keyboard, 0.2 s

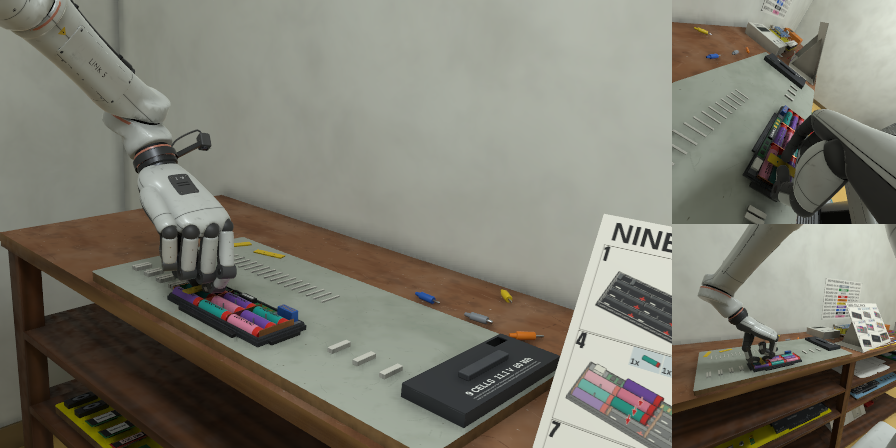R -185 403 1002, 0 100 0, 71 -1 -71, 0, tips 24 51 155, 26 81 156, 9 63 91, -15 60 82, -31 58 74. Base. Camera 437, 1 28 96, 100 -5 0

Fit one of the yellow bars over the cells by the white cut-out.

> w1
